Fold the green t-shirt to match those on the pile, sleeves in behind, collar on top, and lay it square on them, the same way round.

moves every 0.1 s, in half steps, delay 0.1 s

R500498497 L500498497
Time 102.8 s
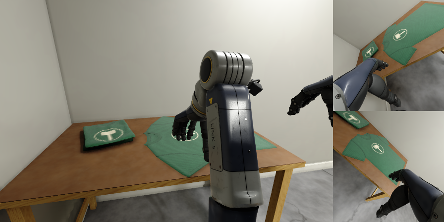C517 R610541368500600500468500595096t515488623i521606624m504606625r487607622l472604602e665550331 L519554349500600500532500405096t515512623i521394624m504394625r487393622l472396602e524570289

B502500499
B508499498
B516498496
B525497494
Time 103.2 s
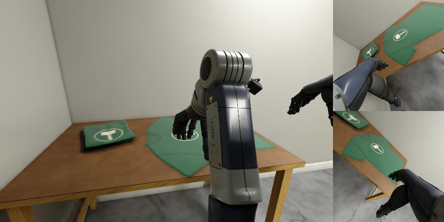C517 R610540370500600500468500595096t515488623i521606624m504606625r487607622l472604602e665550334 L519554352500600500532500405096t515512623i521394624m504394625r487393622l472396602e524570293

B532496491
L497502502 B538495490
R499500498 B544495488
B549494487
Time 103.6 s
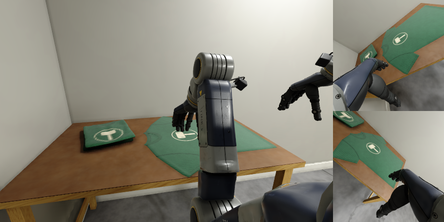C517 R611541386500600500471500596096t515488623i521606624m504606625r487607622l472604602e664550348 L519554371500600499529500404096t515512623i521394624m504394625r487393622l472396602e522570311

B552494486
B554493486
B555493485
B555493485
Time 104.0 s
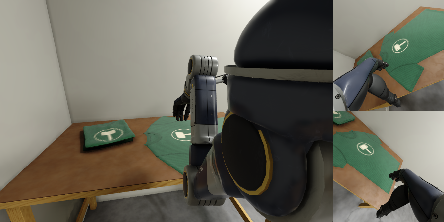C517 R613541409500600500475500597096t515488623i521606624m504606625r487607622l472604602e665550368 L520554398500600499525499403096t515512623i521394624m504394625r487393622l472396602e521570337

B554494485
B552494486
B548494487
B543495489
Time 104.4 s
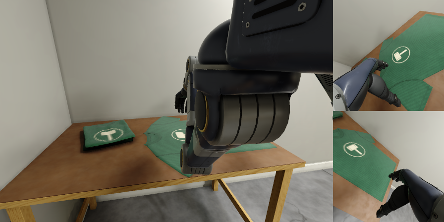C517 R616541430500600499480500598096t515488623i521606624m504606625r487607622l472604602e666550387 L523554423500600499520499402096t515512623i521394624m504394625r487393622l472396602e521570362

B537496490
B530496492
B523497494
B516498496
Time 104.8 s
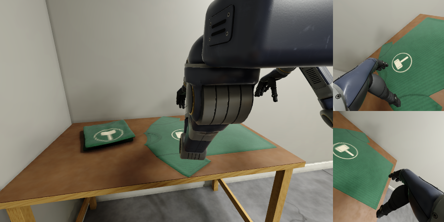C517 R618541443500600499482500598096t515488623i521606624m504606625r487607622l472604602e667550399 L525554439500600499518499402096t515512623i521394624m504394625r487393622l472396602e521570378

B508499498
L499498496
hold
hold
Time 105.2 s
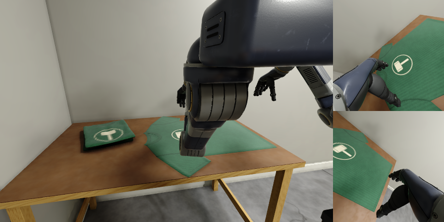C517 R618541445500600500482500598096t515488623i521606624m504606625r487607622l472604602e667550401 L525554440500600500518500402096t515512623i521394624m504394625r487393622l472396602e521570380

hold
hold
hold
hold
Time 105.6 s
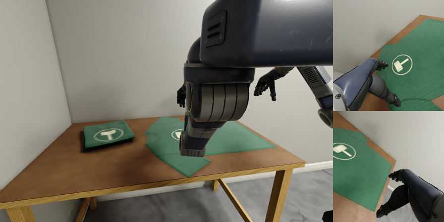C517 R618541445500600500482500598096t515488623i521606624m504606625r487607622l472604602e667550401 L525554441500600499518499402096t515512623i521394624m504394625r487393622l472396602e521570380

hold
R511520511t500501500i500499500r500498500l500499501e522504480 L468514497t500499500i500501500r500502500l500501501
R522542528t500507502i500496501m500498500r500496500l500497502e543506461 L433532499t500493502i500504501m500502500r500505500l500503502
R526550533t500503501i500498501m500497500r500497500l500498501e547504456 L423540499t500497501i500502501m500503500r500503500l500502501
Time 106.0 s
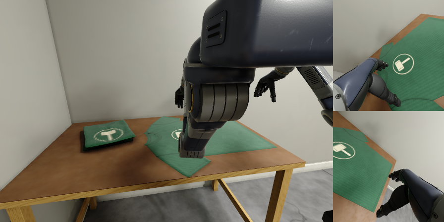C517 R621546448500600499482500598096t515490624i521604625m504606625r488604622l472603603e671551397 L518557441500600499517499402096t515510624i521396625m504394625r488396622l472397603e518572377

R525550529t500509502i500495501m500498500r500496500l500497502e532510460 L428538498t500491502i500505501m500502500r500504500l500503502
R524550527t500516502i500491502m500497500e514522466 L432536497t500484502i500509502m500503500
R521550527t500503500i500496500m500495500r500496500l500498501 L438538498t500497500i500504500m500505500r500504500l500502501
R518550524m500495500 L443538499m500505500
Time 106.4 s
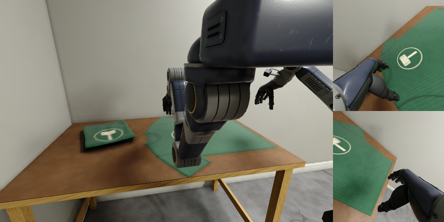C517 R626557455500600499482501598081t515503626i521596626m504602625r488600622l472600605e676555389 L504566441500600499517499402081t515497626i521404626m504398625r488400622l472400605e514576371

R514550522502500499500t500496499m500499500r500496500l500497501 L448538498t500503499i500499499m500501500r500504500l500503501
R512550519t500512501i500494501m500497500l500498501 L455538497503500500500t500487501i500507501m500503500l500502501
R511550517t499500500i500499500m500499500r500497500l500498501 L462538497t499500500i500501500m500501500r500503500l500502501
R507550515t500507501i500495501m500496500r500498500 L466540496t500493500i500505500m500504500r500502500
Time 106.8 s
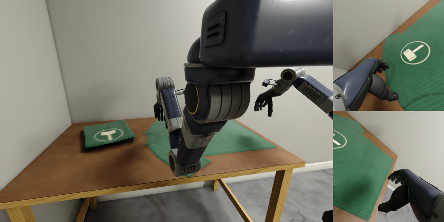C517 R629568460500600500482500598076t515505626i521594626m504598625r488596622l472597606e674561384 L494575441500600500517500402075t515495626i521407626m504402625r488404622l472403606e512580365

R505550513t500496498i500500499m500497500r500497500l501500500e494520479 L471540495t500505498i500500499m500503500r500503500l501500500
R504550512t500495499i500502500m500499500l500498501e495518481 L472540494t500500499i500501500m500502500l500502501
R504550512t500504500i500497500m500497500r500497500l500497501 L474540495t500489500i500507500m500506500r500503500l500503501
R503552510t500501500i500498500m500497500l500498501 L475540497t500499500i500501500m500501500
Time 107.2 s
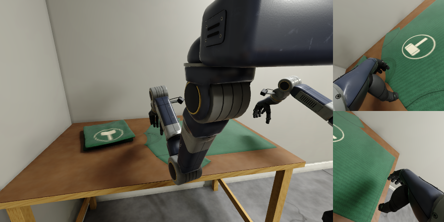C517 R630580463500600500482500598079t515501625i521595626m504596625r488593622l472595607e672566380 L487584440500600500517500402072t515495625i521409626m504406625r488407622l472405607e513582360

R503552510t500505500i500499500m500499500r500498500l500498501 L478540497t500493500i500504500m500502500r500503500l500503501
R502552509t501513499i500495500m500496500r500498500l500498501 L482540496t500506499i500498500m500503500
R501550507t500501499i500497499m500495500r500497500l500497501 L485540497t500503500i500501500m500504500r500503500l500502501
R501550507 L489540496t500504500l500502501
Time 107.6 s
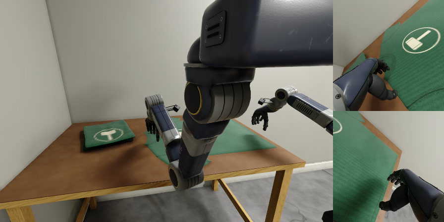C517 R630592466500600500482500598063t516512625i521589626m504591625r488591622l472592608e669570376 L483593440500600500517500401068t515494624i521411626m504410625r488410621l472408608e513584356

R499548506 L493540495t500501500r500501500l500501500
R498530501t500497500e497506492 L498524497m500501500
hold
hold
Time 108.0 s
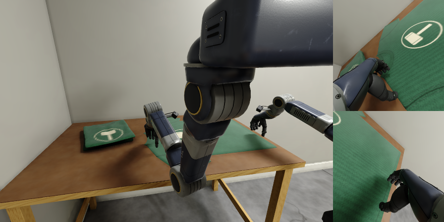C517 R630599467500600500482500598069t515505624i521589625m504589625r488589622l472591608e668572374 L482599440500600500517500402068t515495625i521411626m504411625r488411621l473412610e514585354

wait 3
R500496497 L499498498
hold
hold
R499498498 L500498497
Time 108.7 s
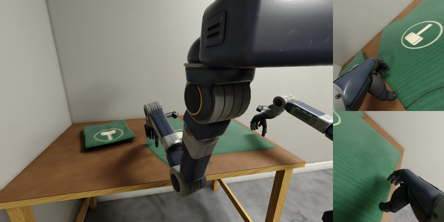C517 R630598467500600500482500598069t515505624i521589625m504589625r488589622l472591608e668572374 L482598440500600500517500402068t515495625i521411626m504411625r488411621l473413610e514585354

hold
R499500498 L500500497
R500510497 L500512497
R500522497 L499522498
R502526499 L499526498
R503522498 L500522497
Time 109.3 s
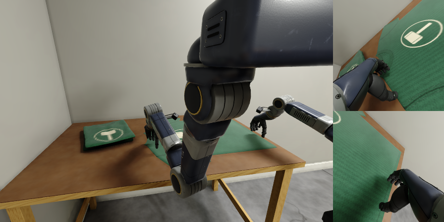C517 R630601467500600500482500598069t515505624i521589625m504589625r488589622l472591608e667573373 L482602440500600500517500402068t515495625i521411626m504411625r488411621l473413610e515586352

R502518499 L500518497
R500516497 L499516498
R500514497 L499514498
R502512499 L500512497
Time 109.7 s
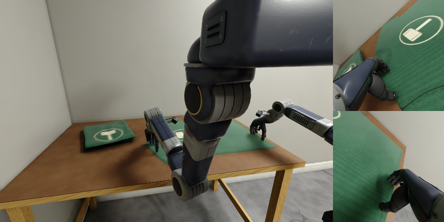C517 R631606466500600500482500598069t515505624i521589625m504589625r488589622l472591608e666575371 L482606440500600500517500402068t515495625i521411626m504411625r488411621l473413610e516586350

R502508499 L502508499
R499506498 L502506499
hold
hold
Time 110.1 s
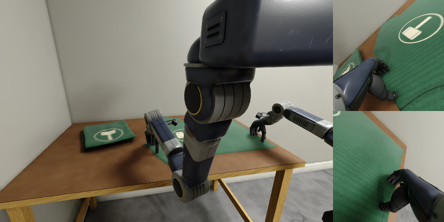C517 R631607467500600500482500598069t515505624i521589625m504588625r488589622l472591608e665575371 L482608440500600501517501402068t515495625i521411626m504411625r488411621l473413610e516587350

R500502497 L499502498
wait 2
R499502498501500502500
hold
R500504497503500500500
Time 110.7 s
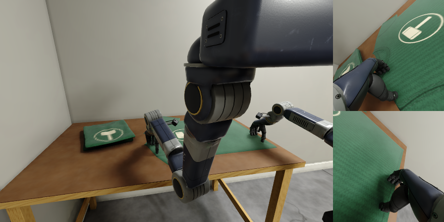C517 R631607467500600501482499598069t515505624i521589625m504588625r488589622l472591608e665576370 L482608440500600501517501402068t515495625i521412626m504411625r488411621l473413610e516587350

Rt500501500i500498500r500496500l500496501 L499504498501498502500t500497500i500503500m500503501r500503500l500499499
Rt500510500i500493500m500498500r500493500l500493501 Lt501489500i500505500m500503500r500505500l500502499
Rt501520499i500489500m500495500 L500504497500500500500t501475498i500512500m500507500r500505500
R499504498t501526498i500487500m500492500r500496500l500496500 Lt502467495i500516499m500510499r500505500l499502499
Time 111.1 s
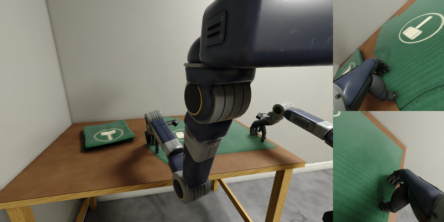C517 R631607466500600502482498598064t515507624i521585625m504588625r488584622l472585609e665576370 L482608440499600501518501402061t515490625i521415626m504413625r488414621l473415610e516587349

Rt501518498m500492499r500495500l500496500 Lt502477496m500510499r500507500l499505500
Rt500508499i500494500m500494500r500494500l500496500 Lt500491498i500509499m500508499r500509500l499506500
Rt500497501i500499500m500497500r500497500 Lt499505501i500502499m500502500r500505500
Rt499489501i500505500m500501500r500502500l500502500 Lt499517503i500494500m500496500r500498500l500498500
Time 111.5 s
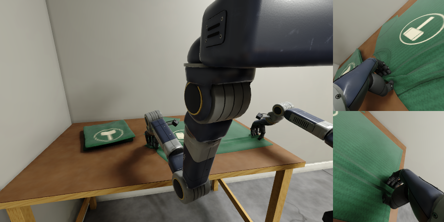C517 R631608467500600502482498598034t516528623i521574625m504580625r488578622l472580609e665576370 L482608440500600502518502402023t516465621i521428625m504425624r488423622l472421609e516587349

Rt499484501i500508500m500503500r500506500l500505500 Lt499523503i500489501m500492501r500493500l501496500
Rt499484501i500508500m500504500 Lt499519502i500489501m500492501l501496500
Rt500486501i500506500 Lt499513501i500492501m499494501l500496500
Rt500489501 Lt500509500i500495500m499496501
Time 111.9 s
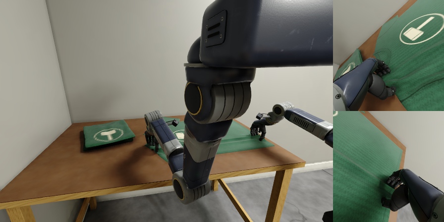C517 R631607467500600502482498598053t515515624i521582625m504583625r488583622l472585609e665576370 L482608440499600502518502402053t515486624i521418625m504418625r488417622l473417609e516587349

Rt500491501i500501501
Ri500499500
Ri500499500
Rt501503500i500496500m500497501r500497500l500497500 Lt500498500m501500500r500504500l500505500
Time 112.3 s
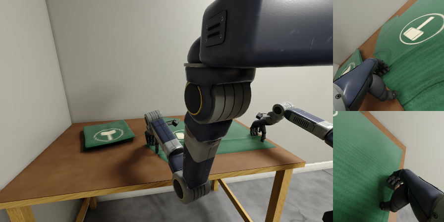C517 R631607467500600502482498598062t514506625i521583625m504583625r488583622l472585609e665576370 L482608440499600502518502402061t515492624i521415625m504416625r488417622l472414609e516587349

Ri500497500 Lt501485500i500507500m500504500
Rm500497500 Lt502472497i500513499m500507499
Rt500505500 Lt503465493i500518498m500510499r500502500l500501500
Lt502475493i500515497m500511498r500506500l500506500
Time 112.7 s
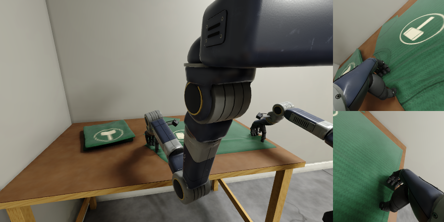C517 R631607466500600502482498598059t515507624i521580625m504581625r488581622l472582609e665576370 L482608440499600501518502402036t516473623i521424625m504421625r488421622l472419609e516587349

Lt500493498i500509499m500509499r500510500l500509500
Rt501505500 Lt499505503i500504500m500506500r500510500l500510500
Rt501505500 Lt499509504i500500501m500503501r500508500l500508500
Rt501506500i500497500m500499500r500497500l500497500 Lt499508503i500499501r500505500
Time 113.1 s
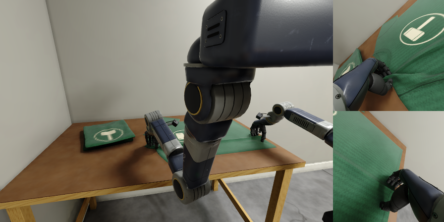C517 R631607466500600501482499598057t515508624i521580625m504580625r488581622l472582609e665576370 L482608440500600501518502402013t516461621i521434624m504431624r488431622l472429609e516587349

Rt501518498i500491499m500495499r500494500l500494500 Lt499506502m500501501r500504500l500504500
Rt502528496i500485498m500492499r500494500 Lt499505502
Rt502523496m500492499r500494500l500495500 Li500499501r500502500
Rt501512498i500491499m500492500r500492500l500493500 Lt500504501i500498501m500500501r499500500l501500500
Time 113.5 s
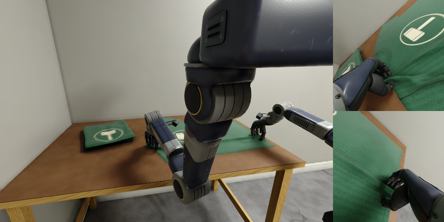C517 R631608466500600502482498598028t516529622i521569624m504574624r488575622l472577609e665576370 L482608440499600502518502402020t515468623i521434624m504432625r488436622l472434609e516587349

Rt500500501m500494500r500491500l500491500 Lt500508501i500494501m500496501r500494500l500494500
Rt499495502i500498501r500492500l501492500 Lt500513501i500490501m500492501r500490500l500488500
Rt499494502m500497501r500494500l501494500 Lt500513500i500490500m500491500r500488500l500488500
Rt499494502r500496500l500496500 Lt500511500i500492500m500492500
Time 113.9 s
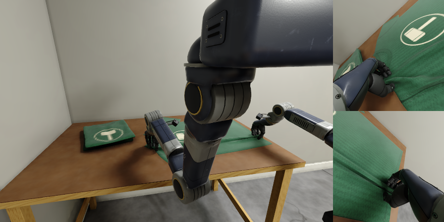C517 R631608467500600502482498598018t516533622i521564624m504567624r488565622l472567609e665576370 L482608440499600501518502402033t515476624i521428625m504428625r488429622l472425610e516587349

Rr500497500l500497500 Lt500509500i500494500m500494500
Rm500498500r500497500l500497500 Lm500495500
Rt499496501 Li500497500r500499500
Ri500501501m500499500r500499500l500500499 Lt500494500i500502500m500501500r500504500l500504500
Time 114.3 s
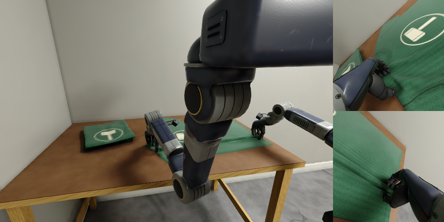C517 R631607467500600502482498598020t516530623i521564625m504566625r488561622l473563609e665576370 L482608440500600501518501402049t515485624i521422625m504421625r487423622l472421609e516587349

Rt499493501i500505501m500504500r500506500l500506500 Lt501480497i500509499m500506499
Rt499491501i500509500m500508500r500509500l500513500 Lt502469493i500516498m500509499
Rt500490501i500510500m500508500r500509500 Lt503469491i500516497m500509499r500502500l500502500
Rt500491501i500508500r500509500l500509500 Lt502484495m500507499r500505500l500505500
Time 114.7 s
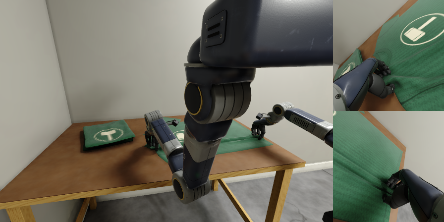C517 R631607467500600502482498598029t515526623i521570625m504571625r488567622l472571609e665576370 L482608440500600501518501402017t516462620i521432624m504427624r487427622l472425609e516587349

Rt500491501i500505500l500504500 Lt500500502i500504500m500505500r500507500l500507500
Rt500492501i500503500 Lt499508505i500501501r500507500l500507500
Rt500493501i500500501 Lt499510504i500499501m500501501r500505500l500505500
Rt500500501i500500501r500496500l500495500 Lt499508503i500498501r500502500l500502500
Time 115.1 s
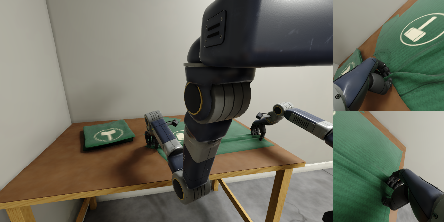C517 R631607467500600502482498598040t515520624i521576625m504574625r488574622l472577609e665576370 L482608440500600501518501402008t516459621i521438624m504433624r487434622l472432609e516587349

Rt501513498i500494499m500498499 Lt499510502i500495501m500498501r500498500l500498500
Rt502525494i500488497m500494499 Lt499513502i500492501m500496501r500494500l500494500
Rt503531490i500485496m500492498r500498500l500498500 Lt499513502i500492501m500496501r500493500l500493500
Rt502519494i500490498m500493499r500497500l500497500 Lt500511501i500493501m500496501
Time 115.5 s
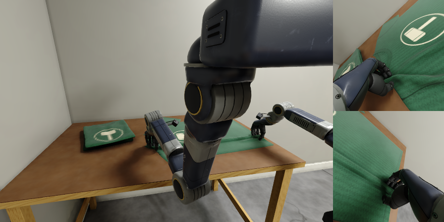C517 R631608466500600502482498598018t516536621i521568624m504570624r488570622l472572609e665576370 L482608440500600501518502402024t515471623i521433624m504431625r487431622l472429610e516587349

Rt500502500i500497500m500496500r500496500l500496500 Lt500509501i500495501
Rt499493504i500500501r500495500l500495500 Lt500508501m500498501
Rt499491504i500501501m500499501r500496500l500496500 Li500497501m500498501
Rt499492504i500502501r500496500l500496500
